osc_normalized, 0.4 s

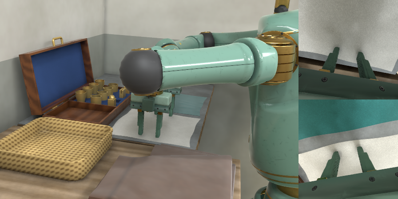R 463 14 15, -1 -1 -100, -98 -21 1, 41. L 420 212 18, 1 0 -100, -98 -22 -1, 41. Base. Camera 13 1074 411, 41 -86 -29, -89 -45 5

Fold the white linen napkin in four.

[-0.001, 0.000, -0.017, 0.000, 0.000, 0.000, 0.26, 0.004, 0.001, -0.014, 0.000, 0.000, 0.000, 0.25, 0.000, 0.000, 0.000]
